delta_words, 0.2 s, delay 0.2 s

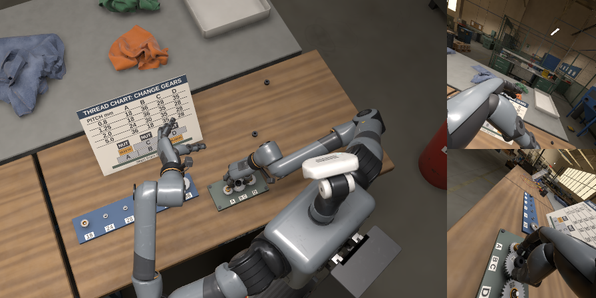R 64 1654 696, 1 100 -1, -99 1 -11, 29, tips 17 24 124, 26 70 125, 6 69 124, -13 40 67. L -104 1217 662, 53 45 71, 79 4 -61, 96, tips 17 13 122, 29 -106 124, 6 -107 125, -18 -107 121. Base. Camera 2581, 0 89 45, 100 0 0

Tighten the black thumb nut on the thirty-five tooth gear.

R right 1 down 1 close 7t500506500i499494500m500496501r500500500 L right 0
